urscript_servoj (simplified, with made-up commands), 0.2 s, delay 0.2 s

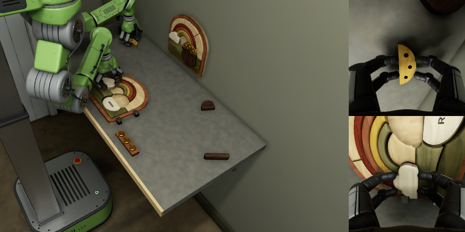R joints -42 -39 62 86 127 132 -7, 323 -1 28, 10 0 -100, -100 1 -10, 39, tips 18 -27 131, 18 27 130, -18 28 130, -18 -28 130. L joints 7 15 29 58 140 116 -27, 603 266 10, 13 5 -99, 94 31 14, 29, tips 19 22 131, 18 -23 131, -18 -23 131, -18 23 131. Torso joints 761. Base. Camera -167 -1005 984, 47 51 -72, 80 -59 10
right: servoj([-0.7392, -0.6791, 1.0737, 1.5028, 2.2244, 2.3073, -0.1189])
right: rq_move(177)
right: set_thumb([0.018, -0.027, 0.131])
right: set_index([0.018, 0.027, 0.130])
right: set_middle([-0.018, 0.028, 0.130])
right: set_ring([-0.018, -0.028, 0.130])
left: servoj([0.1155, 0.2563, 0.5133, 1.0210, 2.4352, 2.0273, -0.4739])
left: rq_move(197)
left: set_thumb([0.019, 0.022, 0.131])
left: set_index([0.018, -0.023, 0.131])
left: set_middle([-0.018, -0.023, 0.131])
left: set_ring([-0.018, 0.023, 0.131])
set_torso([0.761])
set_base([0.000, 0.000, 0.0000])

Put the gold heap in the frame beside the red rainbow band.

right: servoj([-0.7373, -0.6719, 1.0599, 1.5015, 2.2351, 2.2920, -0.1106])
right: rq_move(207)
right: set_thumb([0.018, -0.019, 0.127])
right: set_index([0.017, 0.018, 0.128])
right: set_middle([-0.019, 0.017, 0.127])
right: set_ring([-0.019, -0.016, 0.125])
left: servoj([0.1150, 0.2563, 0.5126, 1.0207, 2.4354, 2.0261, -0.4728])
left: rq_move(229)
left: set_thumb([0.019, 0.021, 0.129])
left: set_index([0.018, -0.016, 0.128])
left: set_middle([-0.018, -0.016, 0.128])
left: set_ring([-0.018, 0.015, 0.128])
set_base([0.000, 0.000, -0.0001])
